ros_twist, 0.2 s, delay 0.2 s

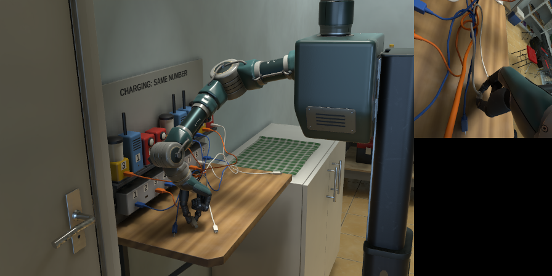R 428 24 27, -2 20 -98, -43 -89 -17, 2, tips 14 34 123, 19 60 125, 7 43 66, -10 40 59, -21 40 54. Base. Camera -146 1043 625, 43 -85 -29, -90 -44 -3

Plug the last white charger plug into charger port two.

twist: {linear: {x: -0.050, y: -0.010, z: 0.112}, angular: {x: 0.02, y: 0.13, z: -0.89}}
gripper: {position: 0.000}
thumb: {thumb_x: 0.000, thumb_y: 0.000, thumb_z: 0.000}
index: {index_x: 0.000, index_y: 0.000, index_z: 0.000}
middle: {middle_x: 0.000, middle_y: 0.000, middle_z: 0.000}
ring: {ring_x: 0.000, ring_y: 0.000, ring_z: 0.000}
little: {little_x: 0.000, little_y: 0.000, little_z: 0.000}
cmd_vel: {linear: {x: 0.000, y: 0.000}, angular: {z: 0.00}}
